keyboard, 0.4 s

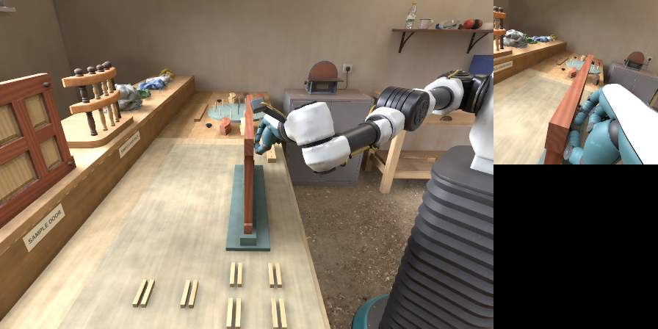R 27 279 670, -45 82 34, 5 -36 93, 2, tips 18 35 106, 18 59 108, 7 44 66, -10 42 59, -22 40 54. Base. Camera 598, 0 44 90, 100 -1 0

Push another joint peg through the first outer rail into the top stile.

> z2 thumb 0 -6 2 index 0 4 1 little 0 0 -1
